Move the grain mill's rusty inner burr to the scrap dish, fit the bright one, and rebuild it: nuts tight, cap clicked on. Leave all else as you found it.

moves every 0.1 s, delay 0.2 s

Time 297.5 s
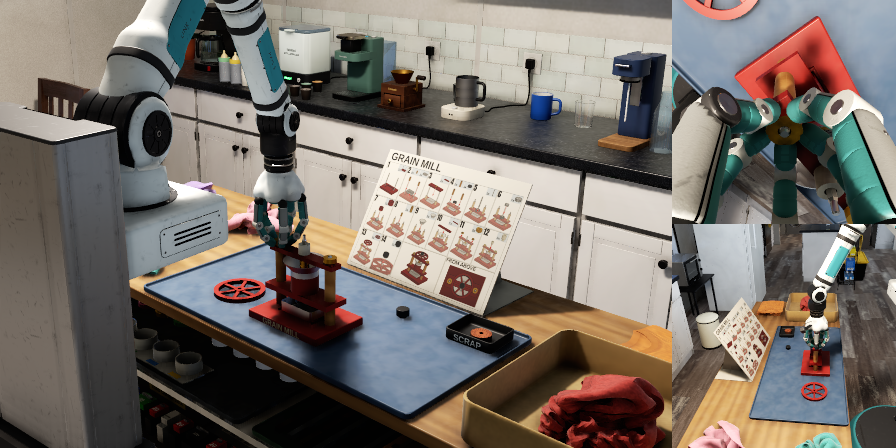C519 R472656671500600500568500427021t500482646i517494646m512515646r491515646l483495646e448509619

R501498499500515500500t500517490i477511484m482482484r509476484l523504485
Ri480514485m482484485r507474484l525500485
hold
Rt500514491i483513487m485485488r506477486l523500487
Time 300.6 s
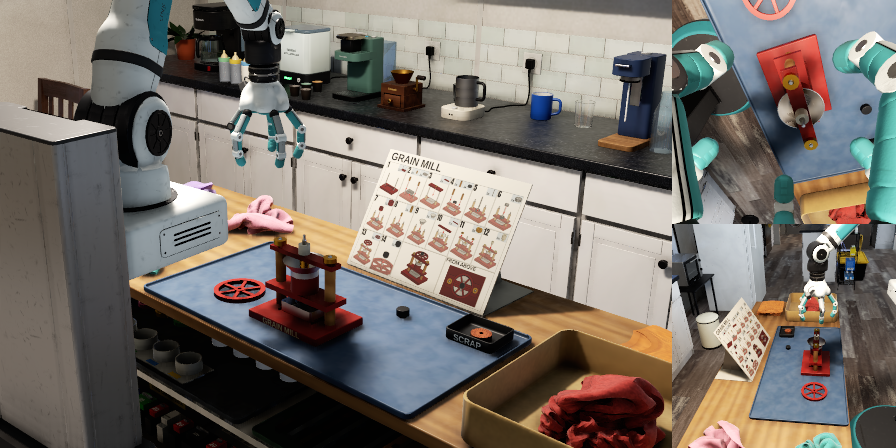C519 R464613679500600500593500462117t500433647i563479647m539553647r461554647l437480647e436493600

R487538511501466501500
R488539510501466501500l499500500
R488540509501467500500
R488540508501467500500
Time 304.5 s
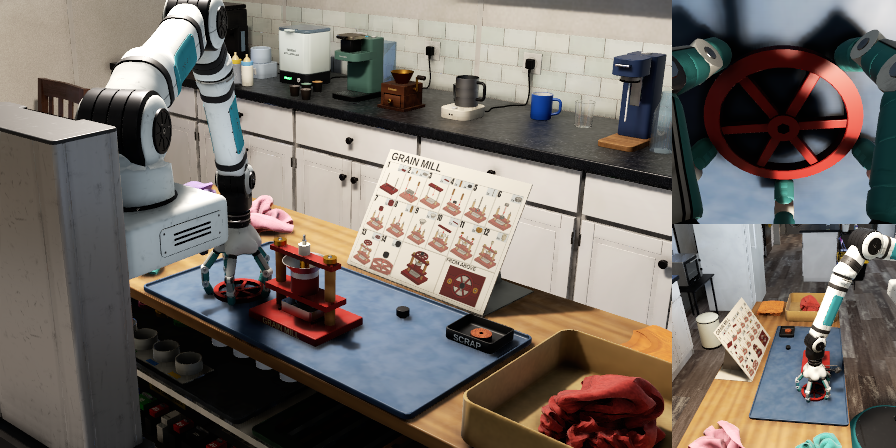C519 R447694695500600500515500599115t500433647i562480647m538553647r462552647l439480647e438543645

Rt500501500i498501500m499498500r501498500l502501500
Rt500504500i493502500m496494500r504494500l507502500
Rt500508500i487504499m493490499r508489499l513504499
Rt500509500i486505499m491488499r509488499l514504499
R500497498
R500494498
R501490499l513505499
R501487499i486504499
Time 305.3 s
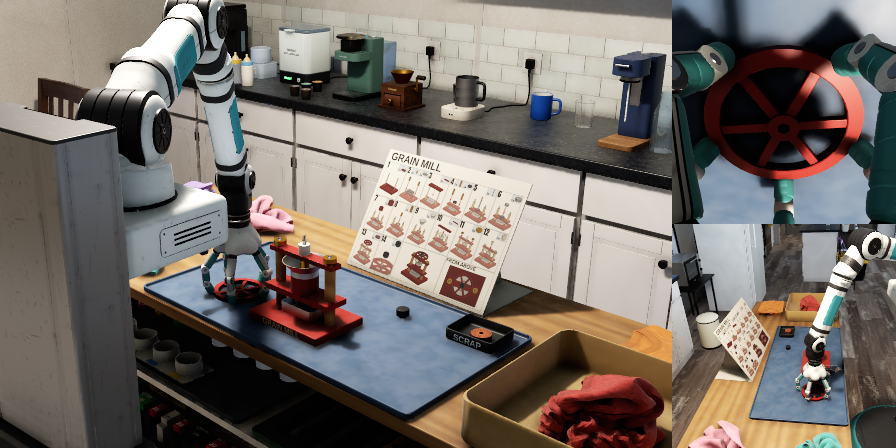C519 R447694695500600500515500599109t500436647i559481646m536550646r463550646l441481646e438542645

R500484499
R500484499
R500488499
hold
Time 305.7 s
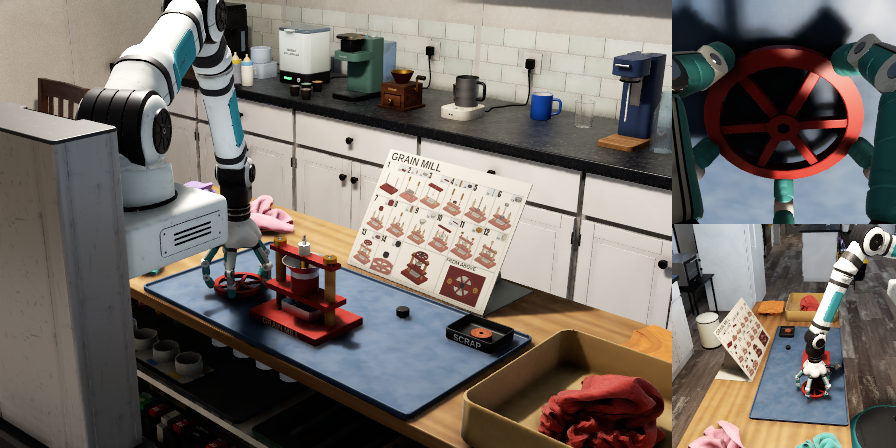C519 R447689695500600500515500599109t500436647i559481646m536550646r463550646l441481646e437539643

hold
hold
R500487499
R501474498
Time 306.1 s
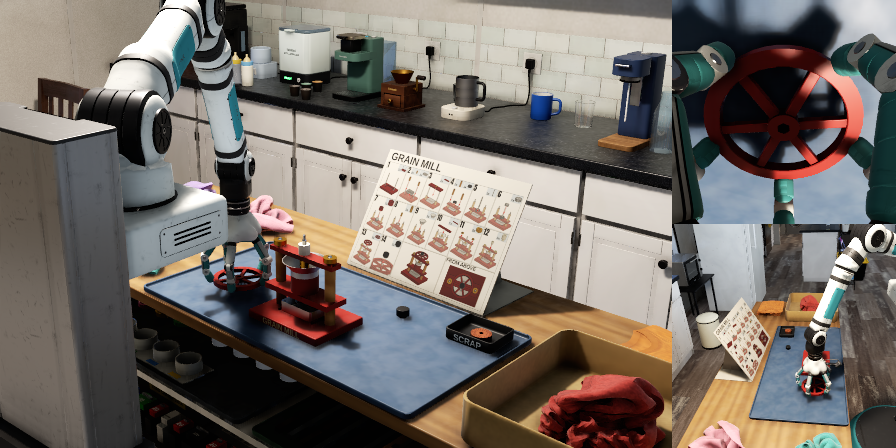C519 R447687695500600500515500599109t500436647i559481646m536550646r463550646l441481646e437537643

R502461498
R503454495
R505449495
R507449492500499500500
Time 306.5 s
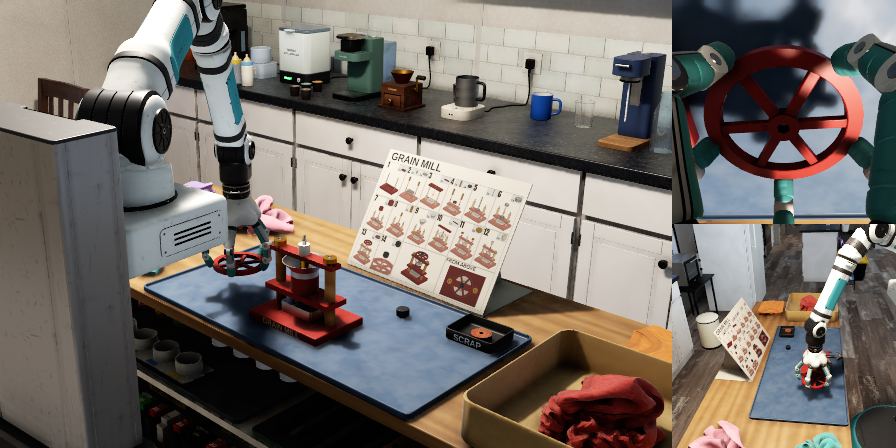C519 R447672694500600500515500599109t500436647i559481646m536550646r463550646l441481646e437526637

R512451488
R516455484
R523462478
R529470473
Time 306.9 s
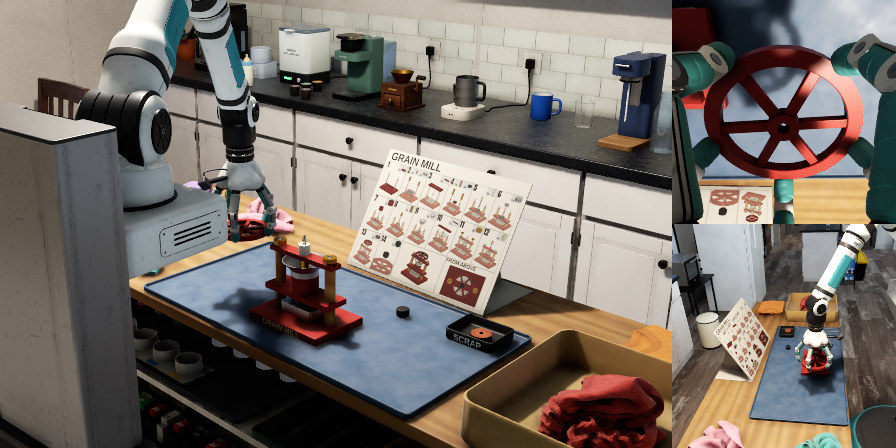C519 R452652690500600501514499599109t500436647i559481646m536550646r463550646l441481646e437511625

R533477469
R535483467
R536486466
R536488465499499500500
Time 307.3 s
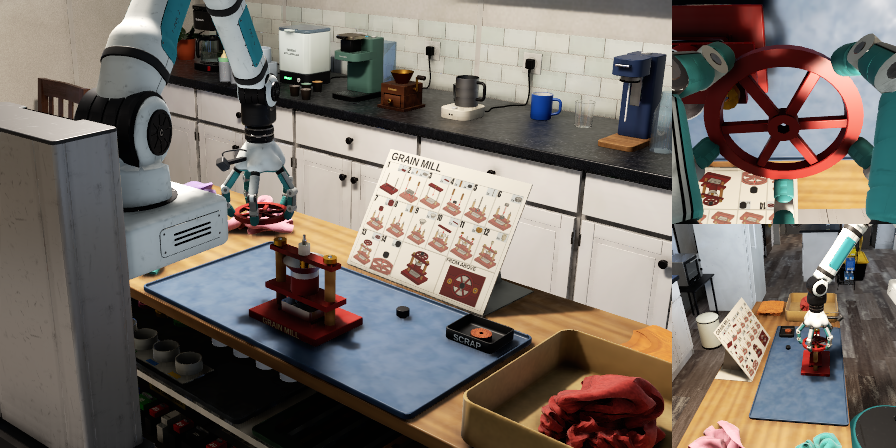C519 R465642678500600500514499599109t500436647i559481646m536550646r463550646l441481646e442502614

R536490466
R534494468
R526500475i486503499m491490499r509490499l514504499
R517506482
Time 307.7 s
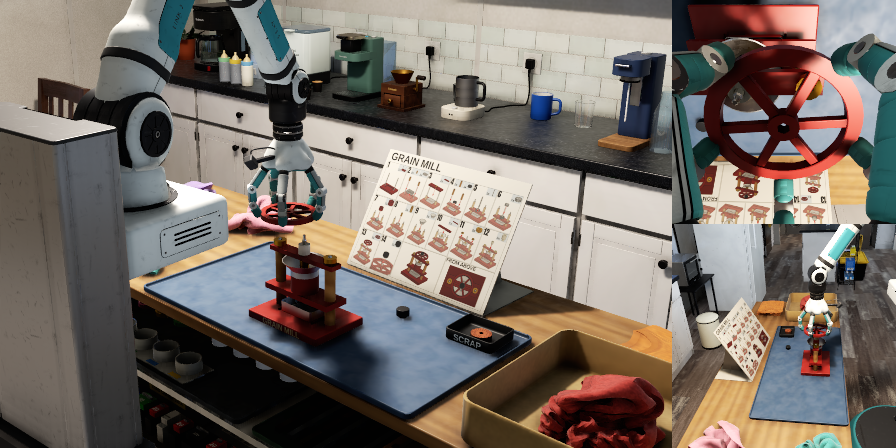C519 R480638664500600500513500599109t500436647i559481646m536550646r463550646l441481646e447498605

R509505491
hold
hold
hold
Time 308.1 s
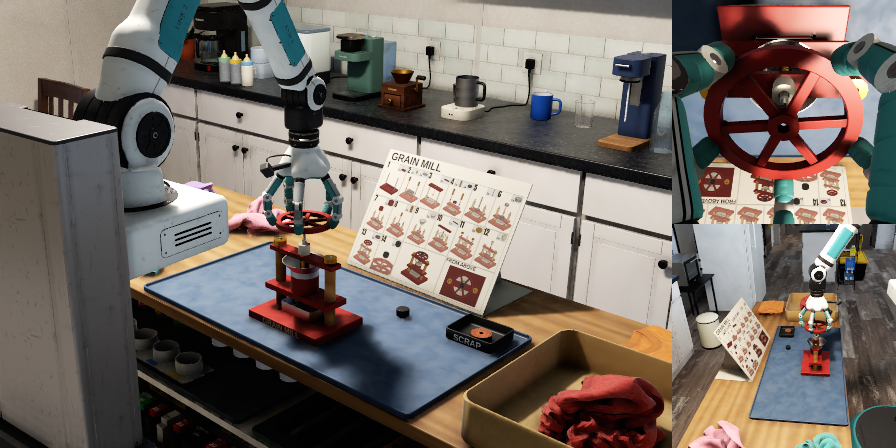C519 R485640659500600500513500599109t500436647i559480646m536550646r464550646l442480646e450499604

hold
R500503498501497500500
R500508498501494500500
R500511498
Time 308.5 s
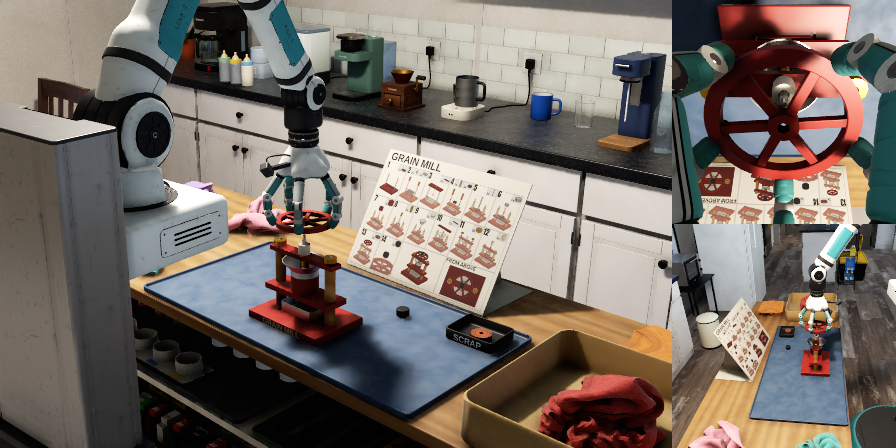C519 R485640659500600500511500599109t500436647i559480646m536550646r464550646l442480646e450499604

R500512499
R500510499
R500507499
R500503499
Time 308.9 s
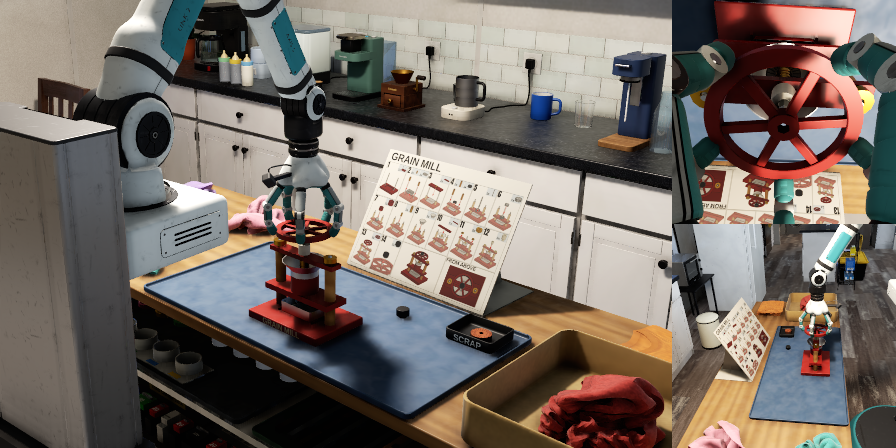C519 R485645659500600500508500600109t500436647i559480646m536550646r464550646l442480646e451501607

hold
hold
hold
R500502498
R500505498
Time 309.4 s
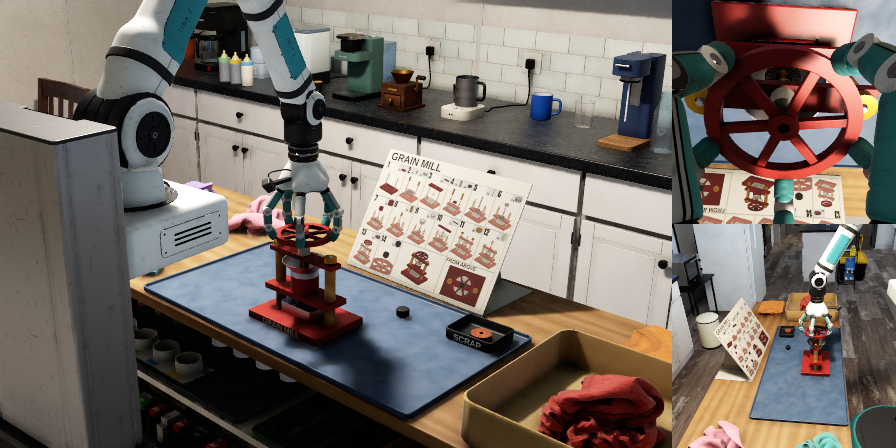C519 R485647659500600500508500600109t500436647i559480646m536550646r464550646l442480646e452502608

R501505498
R501504499
hold
hold
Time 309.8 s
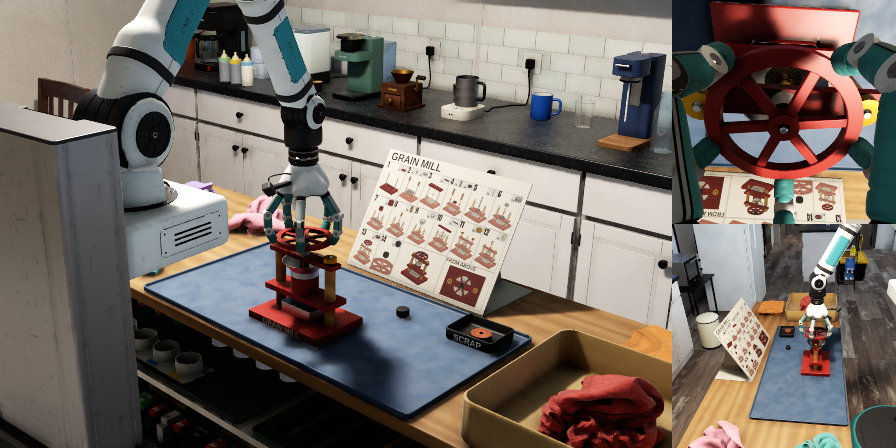C519 R485649659500600500508500600109t500436647i559480646m536550646r464550646l442480646e453503609

hold
hold
R500501499
R500504499t500506500i490503500m494493500r507493500l510503500
Rt500502500i497501500m498497500r502498500l503501500
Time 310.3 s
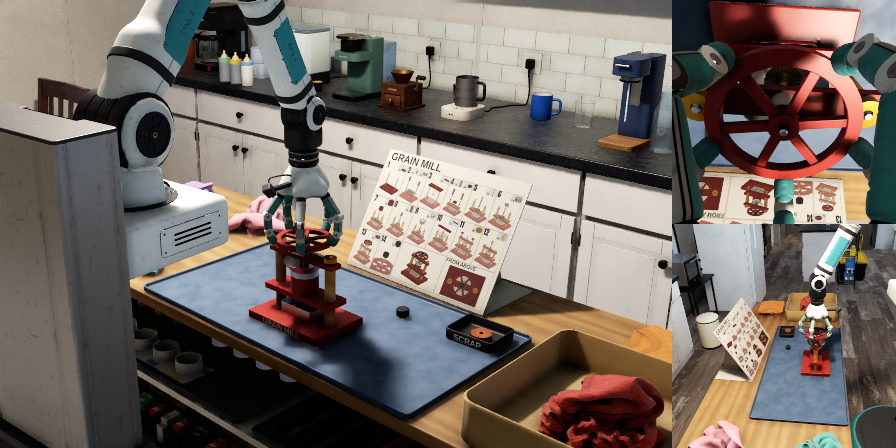C519 R485650659500600500508500600109t500436647i559480646m536550646r464550646l442480646e453503609

R500500498t500499500i501500500m500501500r499500500l499500500
Rr500501500
Rt500499500m500501500r500501500l499500500
Rt500499500i501499500m501501500r500501500
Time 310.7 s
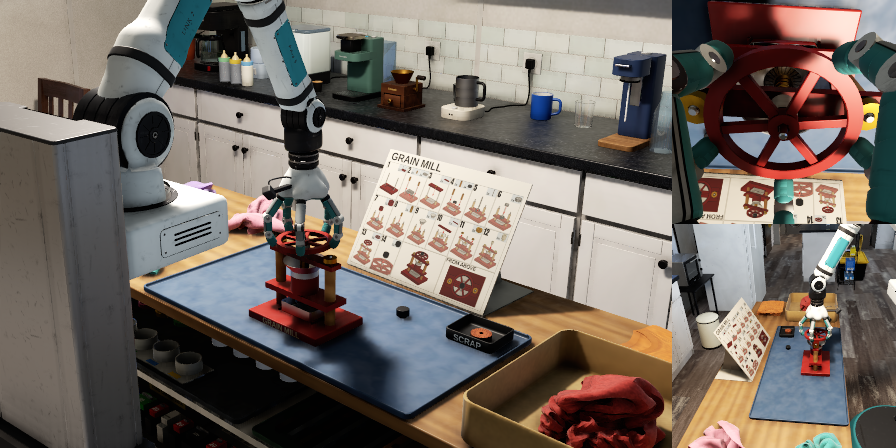C519 R485651659500600500508500600112t500434647i561480646m537551646r463551646l440480646e453504610

Rt500497500i503499500m502502500r498502500l497499500
Rt500494500i507497500m504506500r496506500l493498500
Ri507498500m504507500r495506500l492498500
Rt500497500m503505500
Rr499502500
Rl499500500
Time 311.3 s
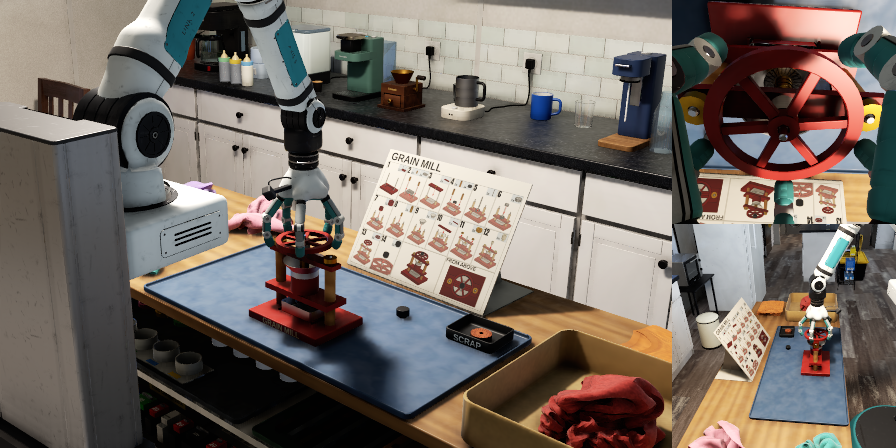C519 R485651659500600500508500600126t500428647i567478646m541557646r458557647l433478647e453504610

hold
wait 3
R500493498
R500485498
R501478499
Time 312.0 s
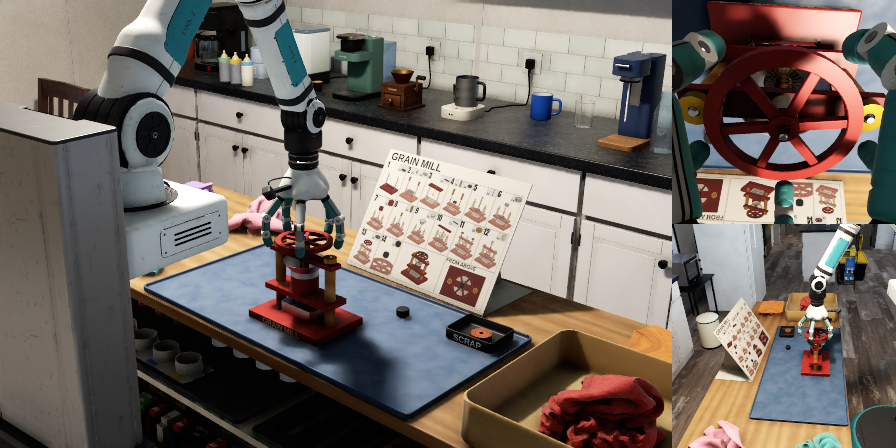C519 R485651659500600500508500600128t500428647i568478646m542558646r458558647l431478647e453504610

R504475500t500502500i498501500m499498500r501498500l502500500
R514479501t500506500i495502500m497495500r503496500l505501500
R524485502t500509500i491503500m495493500r505493500l508503500
R531493503t500510500i490503500m494491500r506492500l510503500
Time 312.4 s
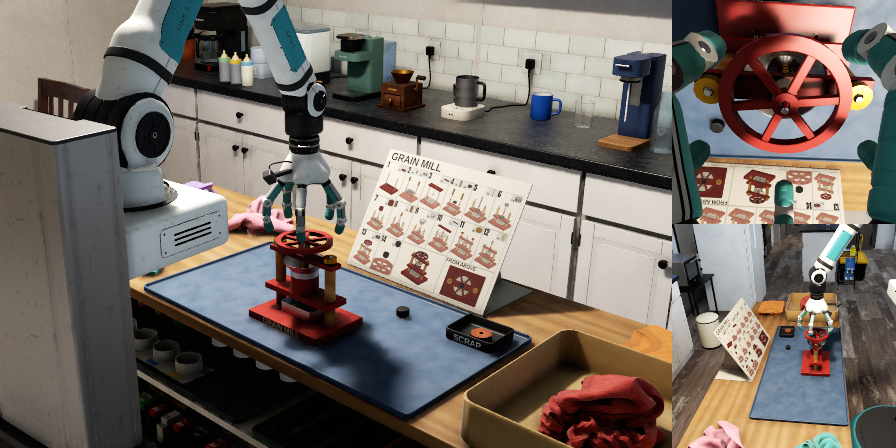C519 R486642659500600500508500600126t500429647i568478646m542557646r459557647l432478647e451500606

R534499503t500508500i489503500m493491500r507491500l511504500
R535504503500501500500t500505500i489503500m493491500r507491500l511503500
R535505503t500504500i489504500m493491500r507491500l511504500
R534507503t500505500i489504500m493491500r507490500l511504500
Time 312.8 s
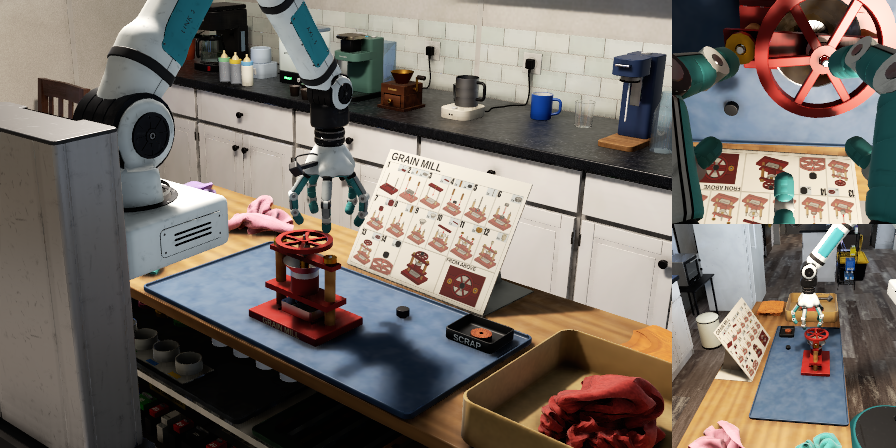C519 R501640661500600500508500600099t500441647i554482646m533546646r467546647l446482647e457503606

R534508503500501499500t500507500i489504500m493491500r507490500l511504500
R534508503t500509500i489504500m493490500r507490500l511503500
R533509503500501500500t500510500i489504500m493490500r507491500l511503500
R531513503t500511500i489503500m493490500r506491500l511503500
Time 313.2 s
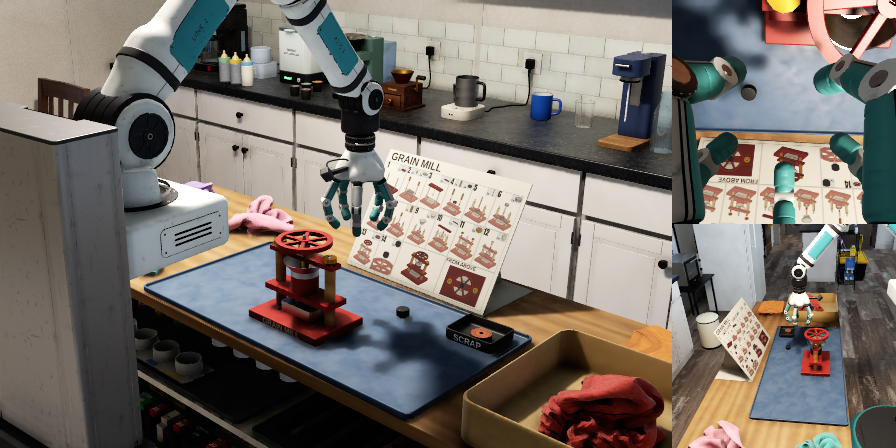C519 R514643663500600500510500600079t500447647i542486646m526536646r474536647l457486647e464508608

R529518503t500511500i495501500m497496500r503496500l506502500
R525523502501501499500t500511500i495501500m497496500r503496500l505502500
R520527501t500511500i496501500m498497500r502497500l504502500
R515530501500501499500t500502499i494502498m496495498r504494498l506502498
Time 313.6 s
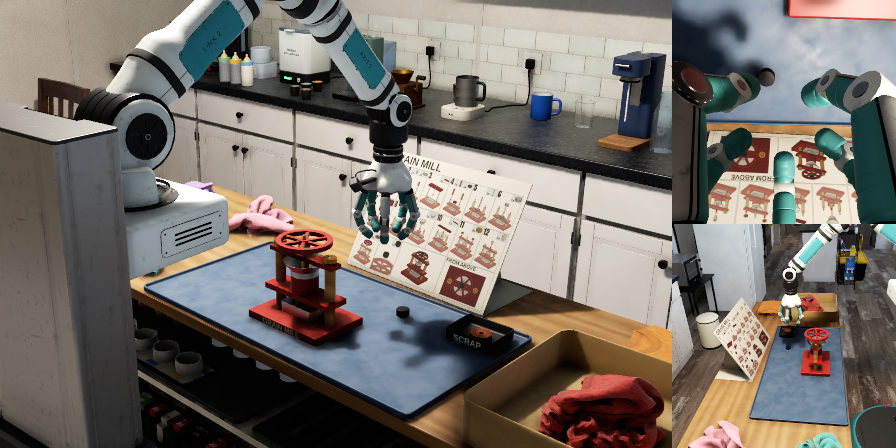C519 R527650664499600500510500599055t500461647i532489647m519527647r480527647l468489647e472517611

R512532501t500501500i499501500m500499500r501499500l501500500
R509533500t500501500
R506534499501501500500t500505499i497501499m498497499r502497499l504501499
R504534499t500501500i500500501m500500501r499500500l500500501
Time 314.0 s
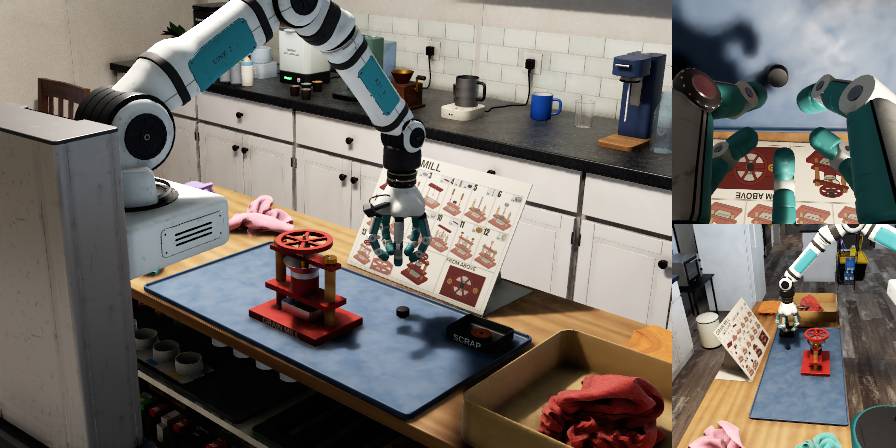C519 R534663665500600499512501599045t500467646i528491646m517524646r483524646l472491646e479528615

R503534500t500501500i499500500m499499500r501499500l501500500
R502531500500501499500i502499501m501502501r499502501l498500501
R501527499l499500500
R500521499i501500500
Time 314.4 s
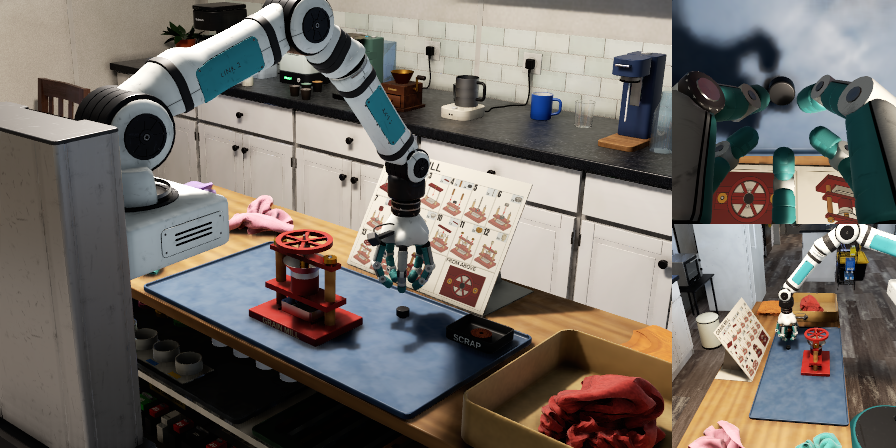C519 R536680665500600500513500599043t500470646i528491646m517523646r483523646l473491647e485542619

R500515499
R500508499
hold
hold
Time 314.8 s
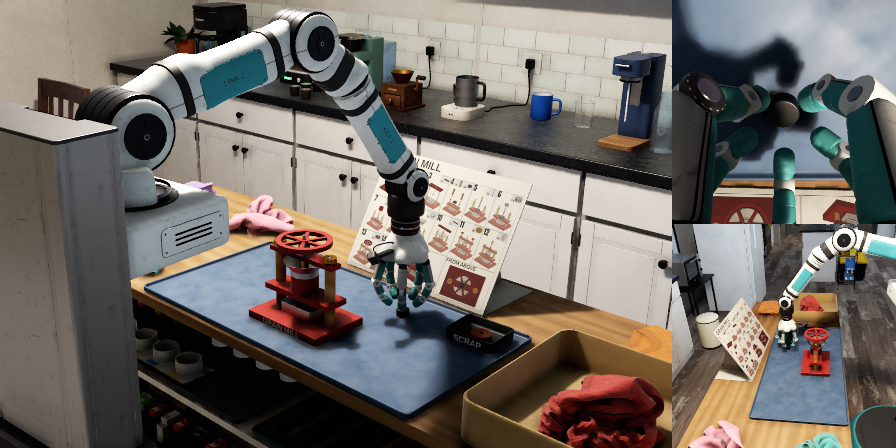C519 R536687665500600500513500599044t500470646i528491646m517524647r483524647l472491647e486548620

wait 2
R499499499
hold
R499498500
hold
R499499499
hold
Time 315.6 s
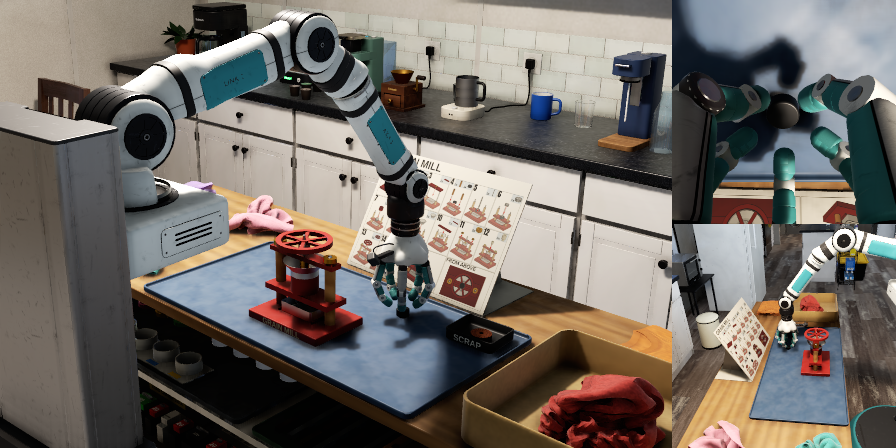C519 R536687665500600500513500599044t500470646i528491646m517524647r483524647l472491647e486548620

R500500499
R501507499
R501513498
R500514498
R500511499
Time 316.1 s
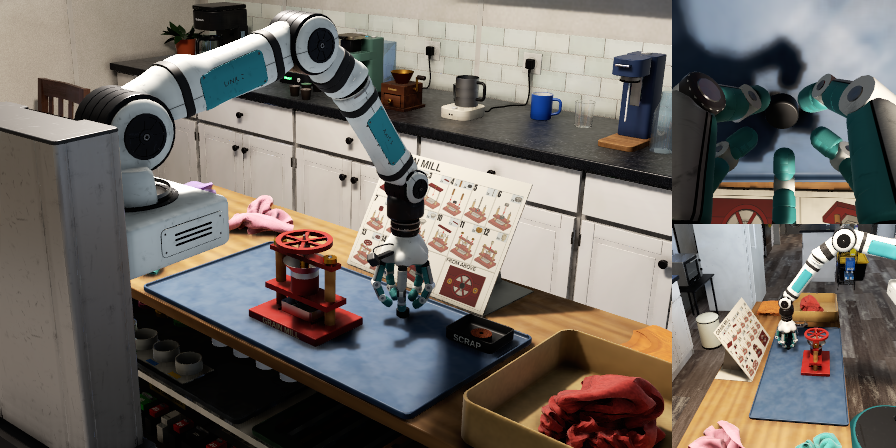C519 R536688665500600500513500599044t500470646i528491646m517524647r483524647l472491647e486549620

hold
hold
hold
Rt500501500i499500500m499498500r501498500l502500500
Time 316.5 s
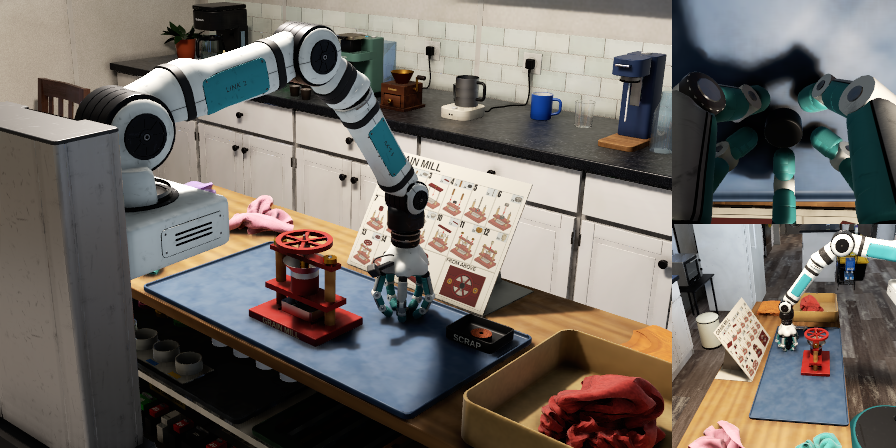C519 R536693665500600500513500599044t500470646i528491646m517524647r483524647l472491647e487553621

Rt500504500i495501500m497496500r503496500l505501500
Rm497496500r503496500
Rt500504500i495502500m497495500r503496500l505502500
Rt500504500i495502500m497495500r503496500l505502500
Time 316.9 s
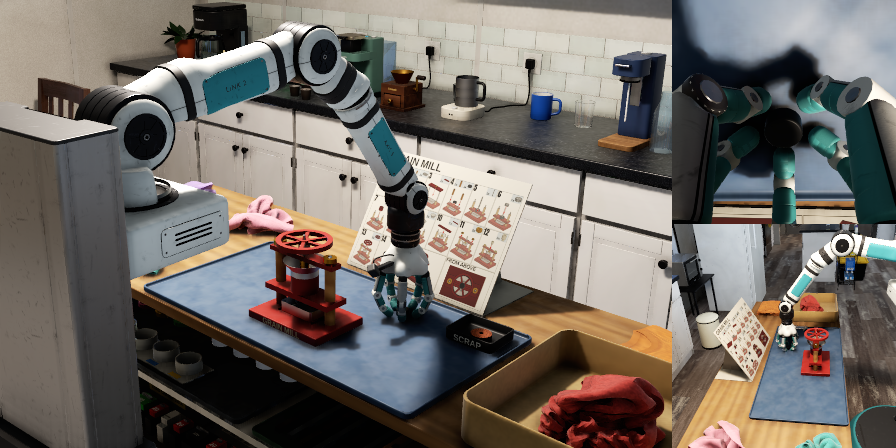C519 R536693665500600500513500599039t500472646i526491647m516522647r484522647l475491647e487553621

Rt500504500i495502500m497495500r503496500l505502500
Rt500504501i495502500m496495500r503495500l505502500
Rt500504501i495502500m496495500r503495500l505502500
Rt500505500i500500499m499499499r502497499l501500499
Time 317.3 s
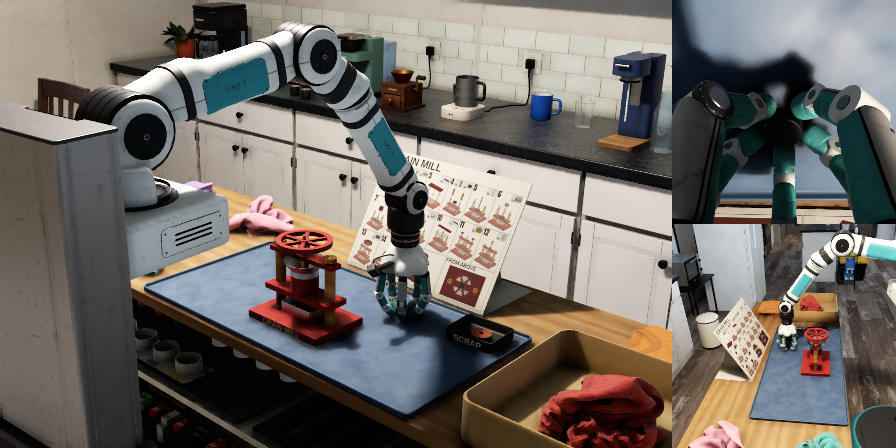C519 R536693665500600500513500599026t500478647i520493647m512516647r488517647l480493647e487553621

Rt500504498i494502497m496494496r504495497l506502497
Rt500508495i487504493m491488492r508490493l513504493
R500500499t500512492i481506489m488483488r511485489l519506489
R500499499t500513493m488484489r511485489l519506489
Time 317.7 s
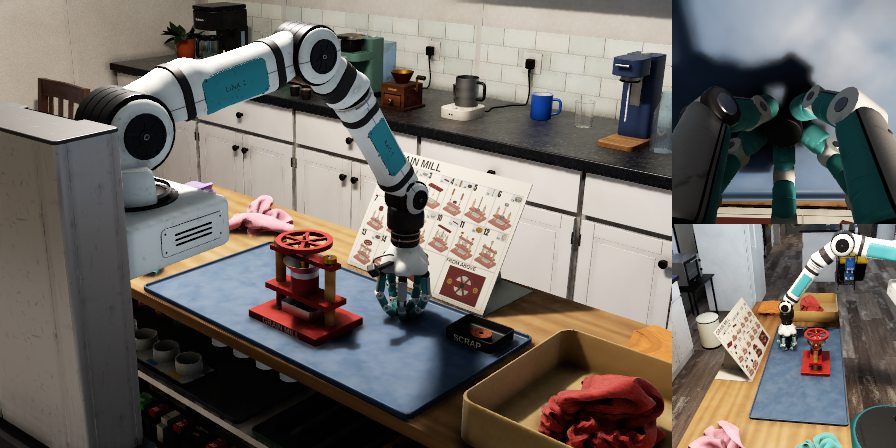C519 R536693665500600500513500599024t500479647i519494647m512515647r489516647l481494647e487553621

R500496499i482507490
R499493499t500511494
R499490499i483507490
R500487499
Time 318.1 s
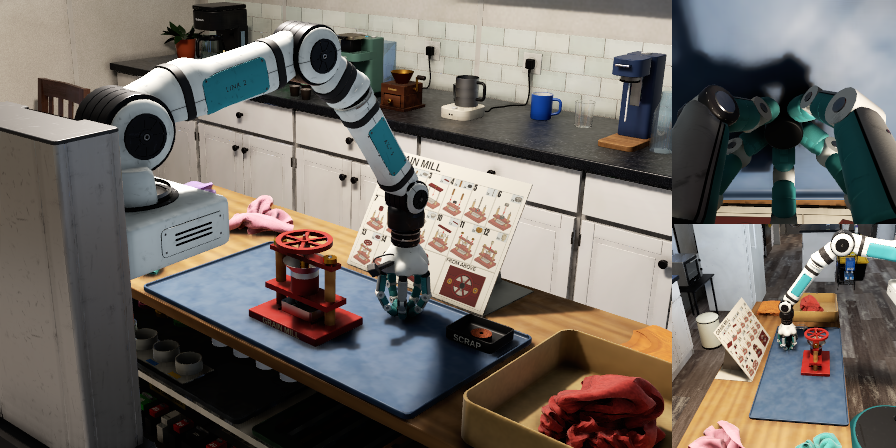C519 R536693665500600500513500599021t500481646i518493646m511514647r489515646l482494646e487553621

R500485499
R500485499
R500489499
hold
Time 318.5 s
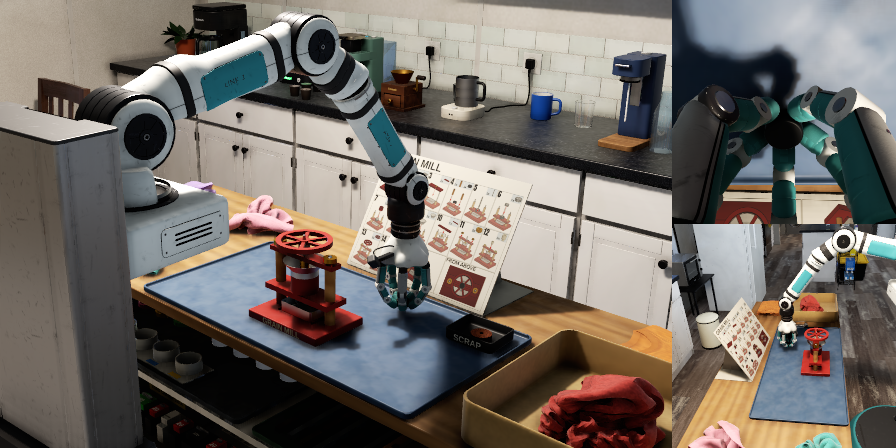C519 R536688665500600500513500599021t500481646i518493646m511514647r489515646l482494646e486549620

hold
Ri483508490l518505490
R499497499
R499486499
R498472499
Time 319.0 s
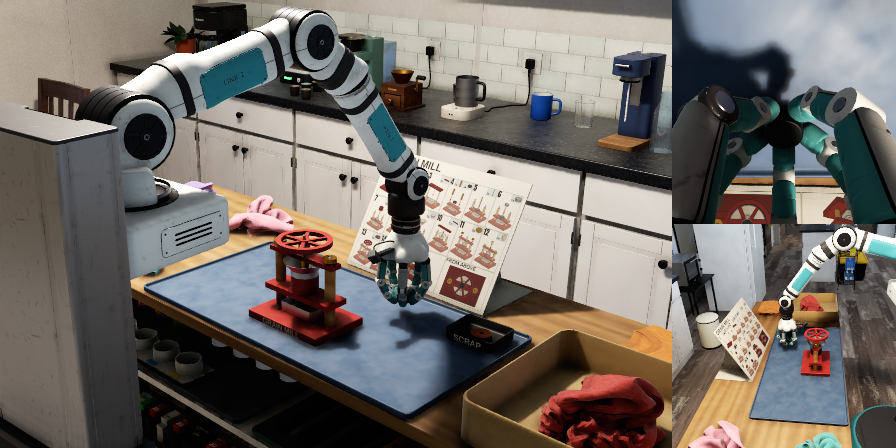C519 R536686665500600500513500599021t500481646i518493646m511514647r489515646l482494646e486547619

R494458498
R489450498
R482448497
R476450496
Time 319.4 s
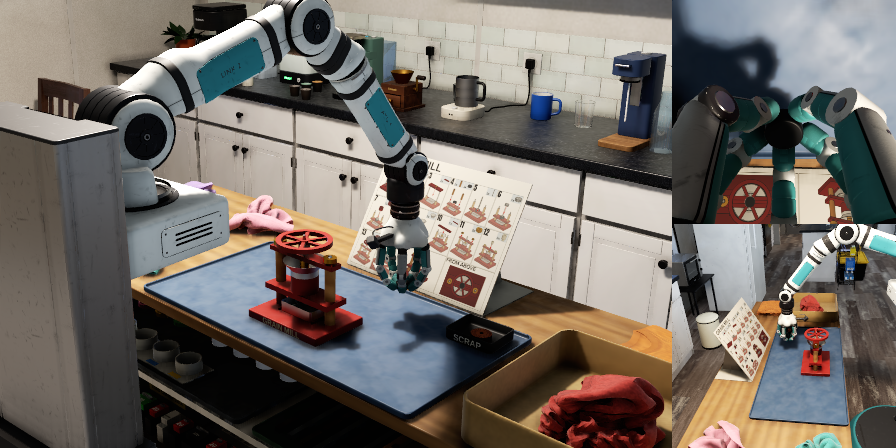C519 R535676665500600500513500599021t500481646i519494646m511514647r489515646l482494646e483538618

R470454495
R464458494
R459463494
R456467493
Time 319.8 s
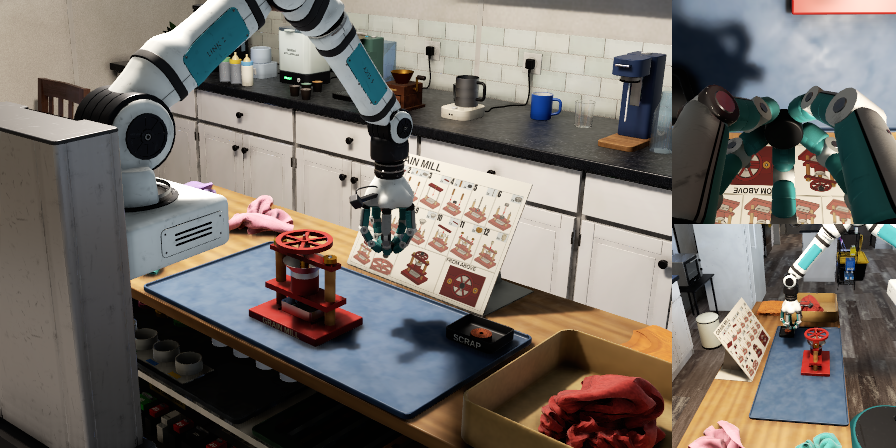C519 R525654664501600500513500599021t500481646i519494646m511514647r489515646l482494646e473520613

R453472493
R451475492
R449481492i483508490r512487490
R451488492
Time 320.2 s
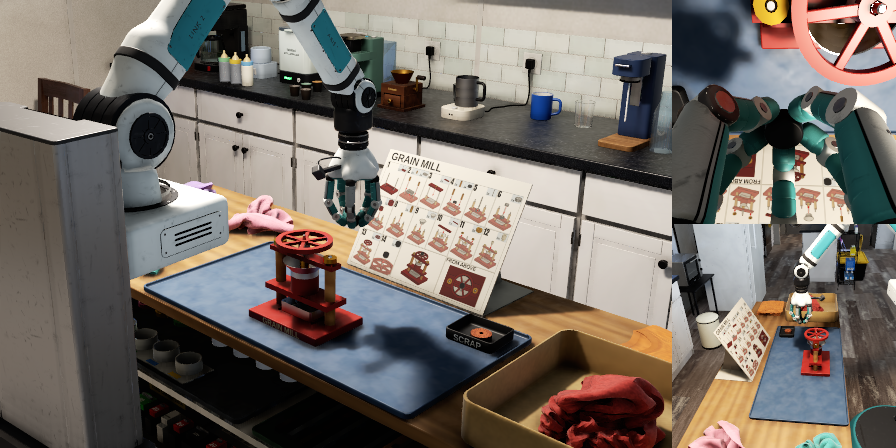C519 R504639661501600500513500599021t500481646i519494646m511514647r489515646l482494646e456502605

R463501494
R478511496
R491510497
R498503498
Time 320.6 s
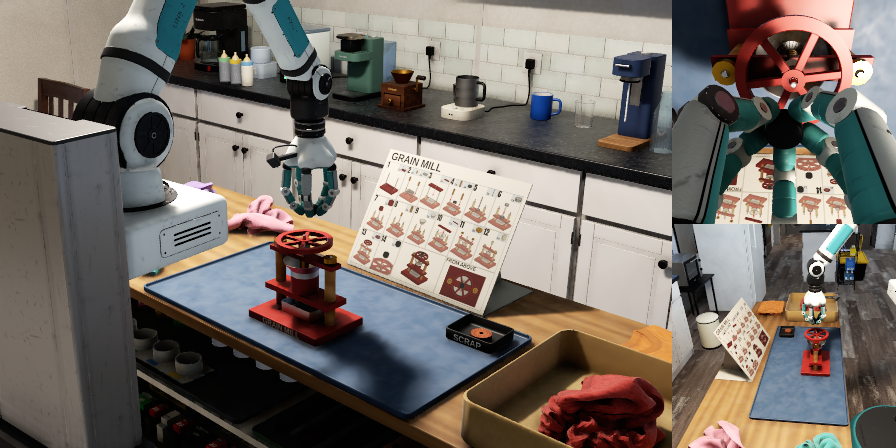C519 R486636659501600500513500599021t500481646i519494646m511514647r490515646l482494646e449498603

hold
hold
R501507499
R501515499
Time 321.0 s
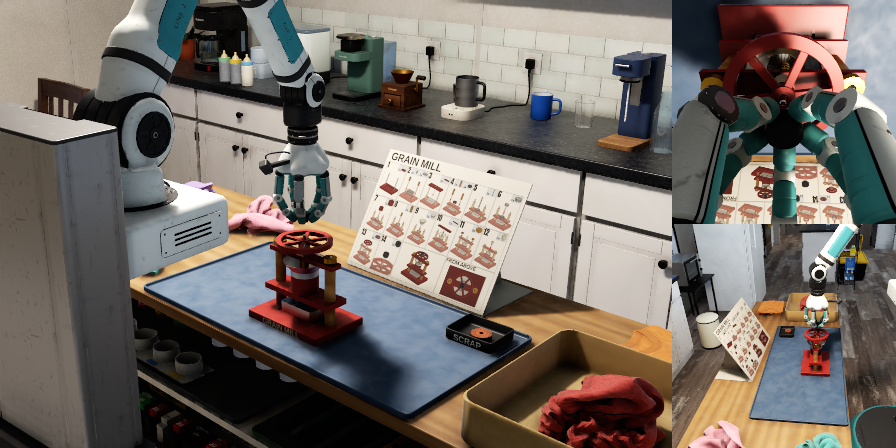C519 R485638659500600500513500599021t500481646i519494646m511514647r490515646l482494646e449498603

R501516499
R500512499
R500509498
R500507498
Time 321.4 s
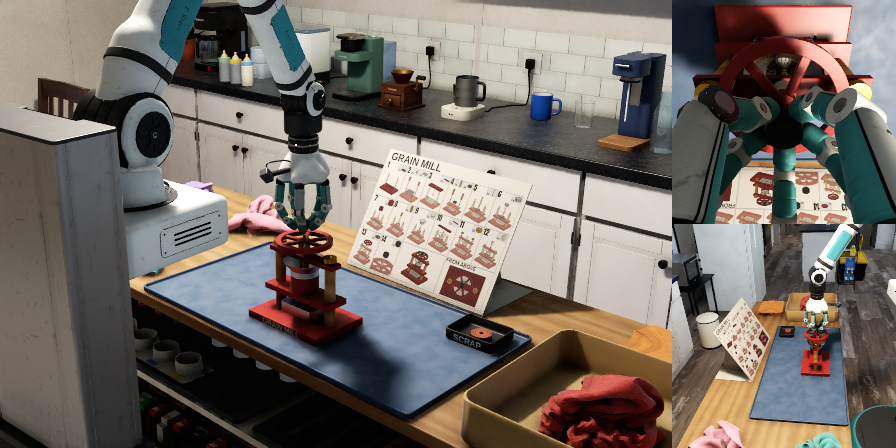C519 R485643659500600500513500599021t500481646i519494646m511514647r490515646l482494646e451501606

hold
Ri483509490m488484489r511486490l517504490
hold
hold
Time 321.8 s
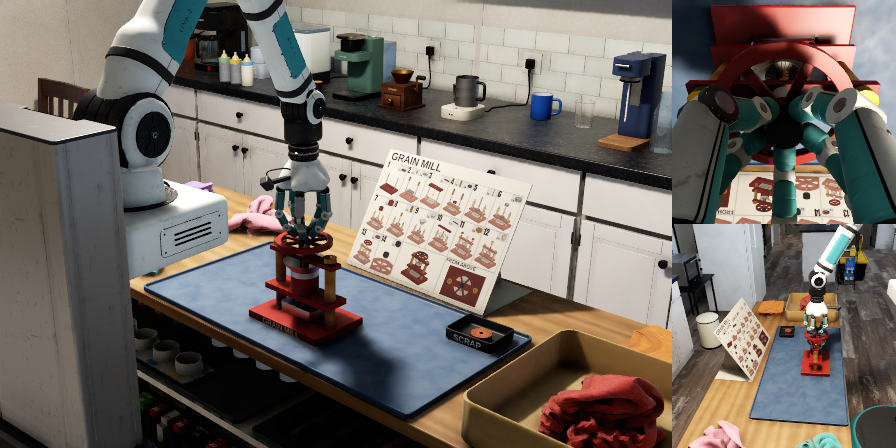C519 R485647659500600500513500599021t500481646i519494646m511514647r490515646l482494646e452502608

R500501498
R500503498
R500504498
R500504499
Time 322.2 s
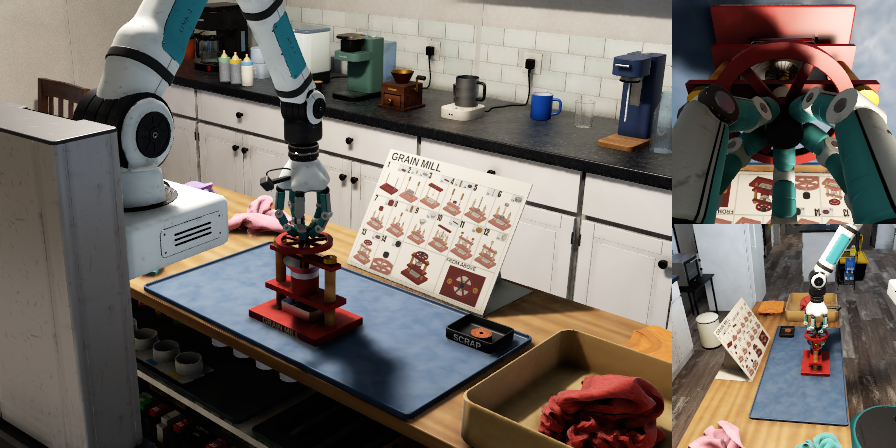C519 R485647659500600500513500599021t500481646i519494646m511515647r489515646l483494646e452502608

R500505499
R500506498
R500505498
hold
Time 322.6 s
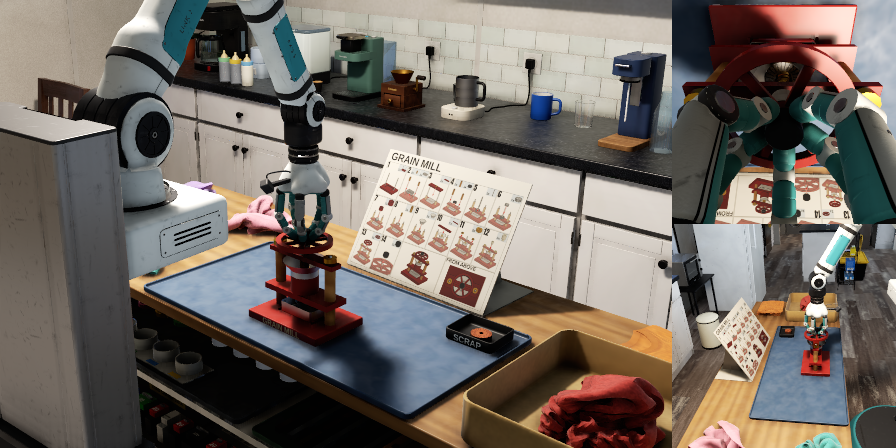C519 R485648659500600500513500599021t500481646i519494646m511514647r489515646l483494646e452503609

hold
R500503498
R500500498
R500498498
R500497498
R500496498
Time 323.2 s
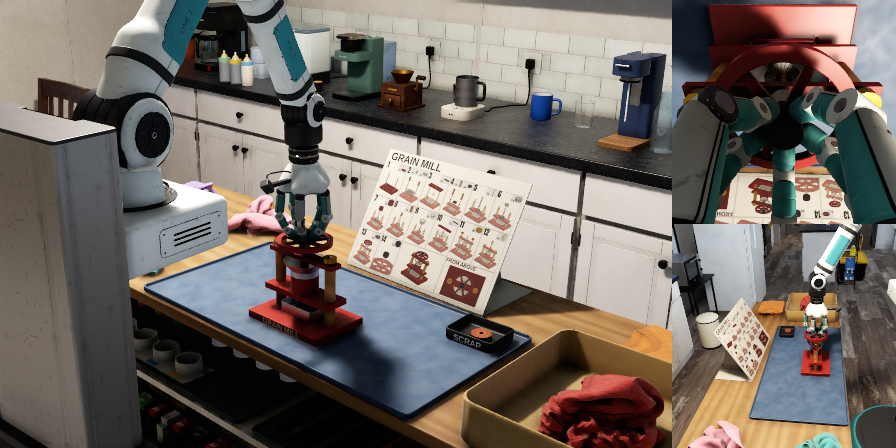C519 R485648659500600500513500599021t500481646i519494646m511514647r489515646l483494646e452503609

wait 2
R500498498i482508490m488484488r512487490l517505491
R500499498t500509496i487506493m491488492r509490494l513504494
Rt500503499i495502498m497496498r503496498l504501498
R500499499t500499500i501500500m501500500r499500500l500500499
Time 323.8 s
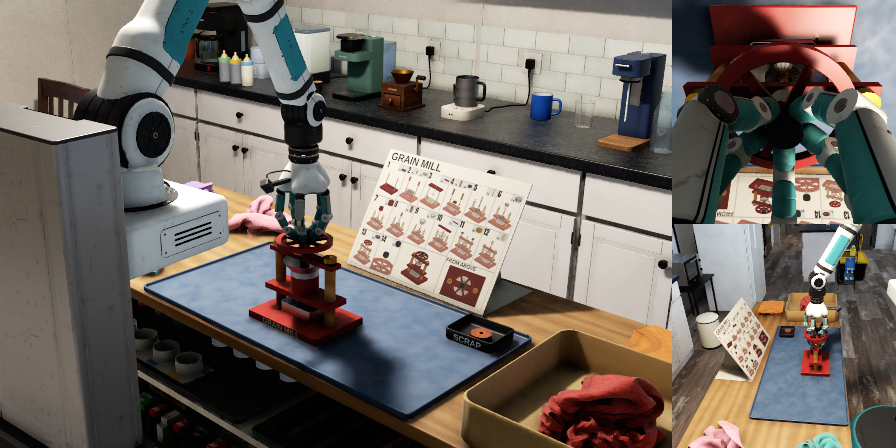C519 R485648659500600500513500599022t500480646i519494646m511515647r489515646l482494647e452503609

hold
Rt500500499m500500499r500500499l500500499
Rt500500499i501500499m500501499r500501499l500500499
Rt500497500i503500500m501502500r499503500l498499500
Rt500493500i507498500m505507500r496507500l493498500
Ri506498500
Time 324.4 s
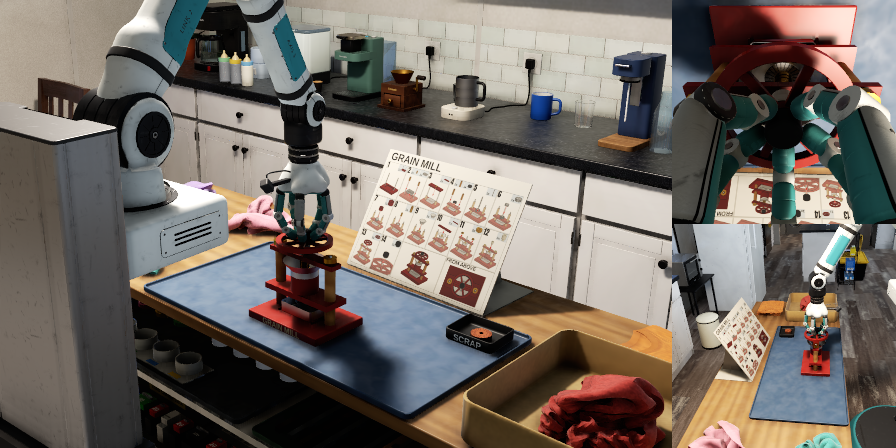C519 R485648659500600500513500599026t500478646i521493646m512517647r488517646l480493646e452503609

Rt500497500i503498500r497504500
R500498498
R500488498
R500477498m500500499
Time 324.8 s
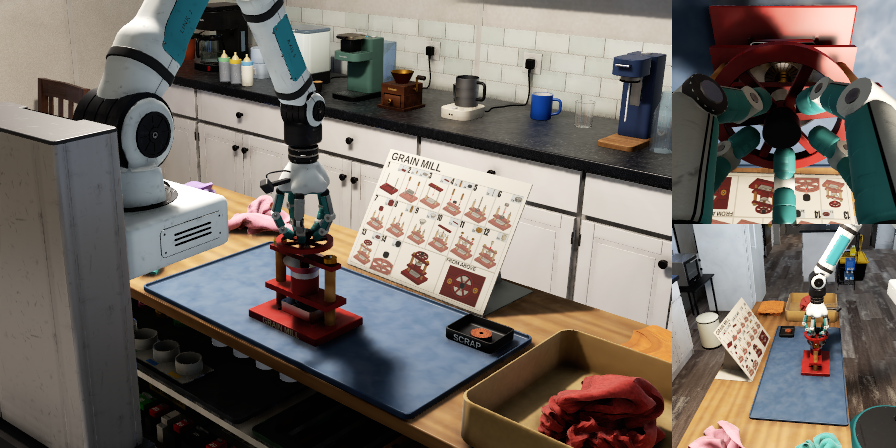C519 R485648659500600500513500599040t500472646i526492646m517523647r484523646l474491646e452503609

R499464497
R497456495t500497500i503499500m501502500r498502500l498499500
R491453489t500494500i506498500m503505500r496505500l494498500
R486456482t500491500i509497500m505507500r495507500l491497500
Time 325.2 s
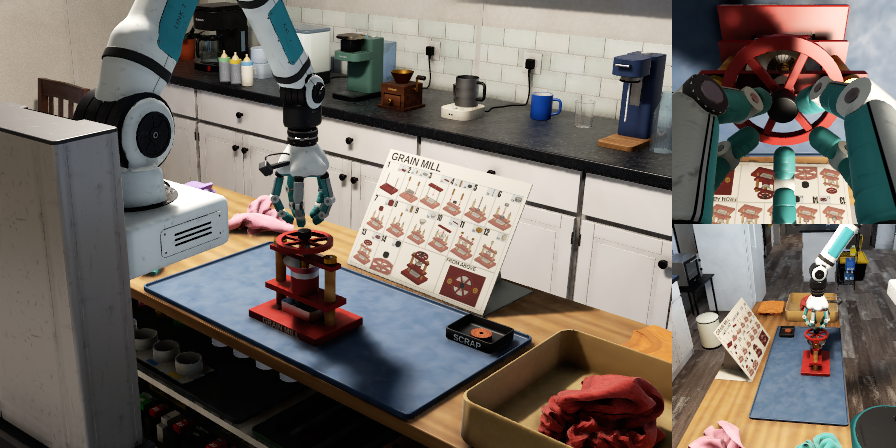C519 R484634659500600500513500599041t500471646i527491646m517523646r483523646l473491646e447496600

R482461477t500490500i510497500m506509500r494508500l490497500
R480467476t500491500i509497500m506508500r494508500l491497500
R482475479
R487483483
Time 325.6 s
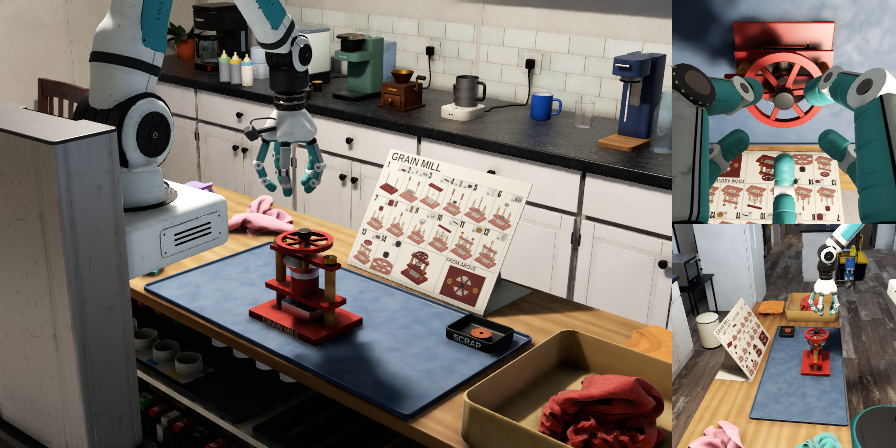C519 R477617650501600500513500599064t500460646i537488646m523532646r477532646l463488646e436488584

R493491490
Ri501500500
hold
hold
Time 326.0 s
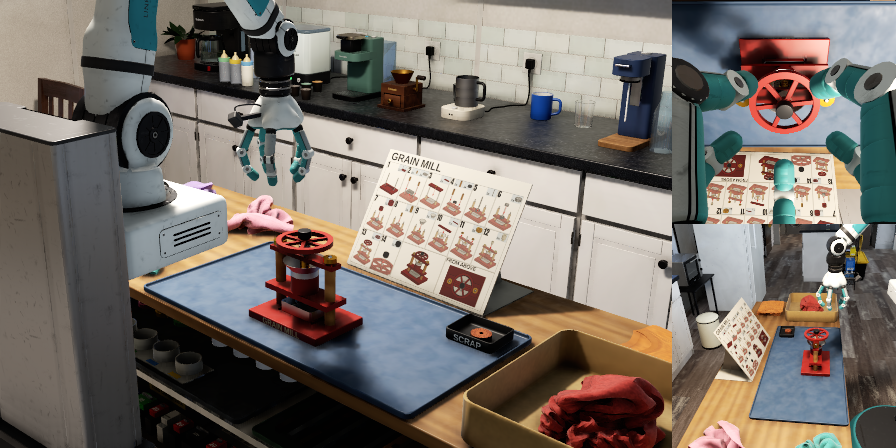C519 R473613646501600500513500599070t500457646i540487646m525535646r475535646l460487646e432486578

hold
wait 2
R501499498
hold
hold
